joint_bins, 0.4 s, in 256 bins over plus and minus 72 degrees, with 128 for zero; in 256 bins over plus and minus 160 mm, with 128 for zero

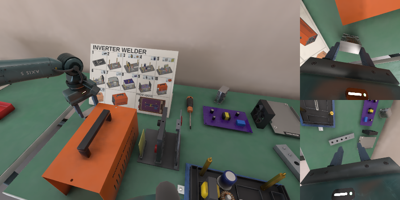R joints 112 106 -78 134 -83 96 -74, 306 -412 1070, 41 -1 -91, 89 22 40, 43. L joints 98 52 -109 89 -85 76 -90, 505 307 882, 1 -1 -100, -81 58 -1, 62. Torso joints 361. Base. Head 6 41. Camera 113 8 1297, 75 8 -65, 10 -99 0

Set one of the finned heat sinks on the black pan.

128 128 128 128 128 128 128 101 131 129 130 129 129 132 128 120 128 128 128 128 128 128
